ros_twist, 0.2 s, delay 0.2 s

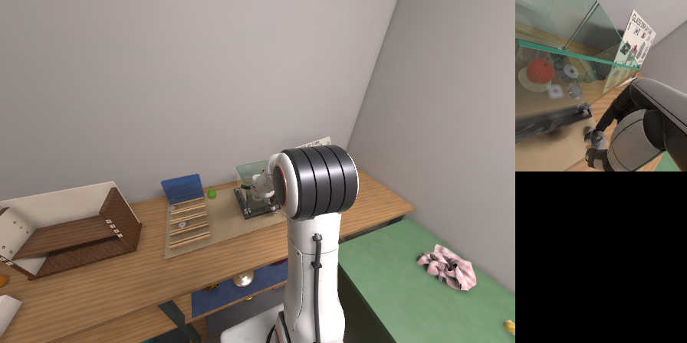R 571 -194 109, -7 -13 -99, 62 -78 6, 18, tips 21 37 177, 22 90 178, 9 61 94, -13 58 84, -30 58 76. Base. Camera 23 125 791, 76 -28 -59, -35 -94 0

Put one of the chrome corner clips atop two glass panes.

twist: {linear: {x: 0.041, y: -0.029, z: 0.201}, angular: {x: 0.02, y: 0.00, z: 0.11}}
gripper: {position: 0.003}
thumb: {thumb_x: 0.000, thumb_y: 0.000, thumb_z: 0.000}
index: {index_x: 0.000, index_y: 0.000, index_z: 0.000}
middle: {middle_x: 0.000, middle_y: 0.008, middle_z: -0.008}
ring: {ring_x: 0.000, ring_y: 0.000, ring_z: 0.000}
little: {little_x: 0.000, little_y: 0.000, little_z: 0.000}
cmd_vel: {linear: {x: 0.000, y: 0.000}, angular: {z: 0.00}}
